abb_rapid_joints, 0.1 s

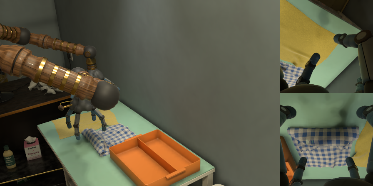R joints 33 62 -110 116 56 -86 46, 477 -12 110, 1 0 -100, 73 69 0, 172, tips 0 -95 179, 96 0 179, 0 96 179, -96 0 179. L joints 55 72 -106 91 71 -75 -66, 681 334 109, 0 -1 -100, 29 96 -1, 53, tips 0 37 179, 146 0 157, 0 -36 179, -146 0 157. Torso joints 486. Base. Camera 31 -1411 900, 44 80 -40, 86 -51 -7
T_ROB_R: MoveAbsJ [33.3,62.5,-109.7,116.3,56.1,-86.3,45.5], vmax, fine, tool0;
T_ROB_R: g_MoveTo 171.7;
T_ROB_R: Set_thumb [0.0,-95.5,178.9];
T_ROB_R: Set_index [95.5,0.1,178.9];
T_ROB_R: Set_middle [0.1,95.9,179.1];
T_ROB_R: Set_ring [-95.8,0.1,179.1];
T_ROB_L: MoveAbsJ [55.5,71.8,-106.0,91.5,70.8,-74.9,-66.1], vmax, fine, tool0;
T_ROB_L: g_MoveTo 53.5;
T_ROB_L: Set_thumb [0.0,36.7,179.0];
T_ROB_L: Set_index [145.7,-0.2,157.3];
T_ROB_L: Set_middle [0.4,-36.4,178.8];
T_ROB_L: Set_ring [-145.6,0.0,157.4];
Set_torso [485.6];
Set_base [0.0,0.0,0.0];

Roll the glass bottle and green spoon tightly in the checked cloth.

T_ROB_R: MoveAbsJ [33.3,62.2,-110.0,116.1,55.8,-86.1,45.5], vmax, fine, tool0;
T_ROB_R: g_MoveTo 158.0;
T_ROB_R: Set_thumb [0.0,-91.5,178.9];
T_ROB_R: Set_index [83.5,0.1,178.9];
T_ROB_R: Set_middle [0.1,84.8,179.1];
T_ROB_R: Set_ring [-84.8,0.1,179.1];
T_ROB_L: g_MoveTo 53.4;
T_ROB_L: Set_thumb [0.0,36.0,179.0];
T_ROB_L: Set_index [145.4,-0.2,157.5];
T_ROB_L: Set_middle [0.4,-36.6,178.8];
T_ROB_L: Set_ring [-145.4,0.0,157.5];
Set_base [-0.1,-0.1,0.0];
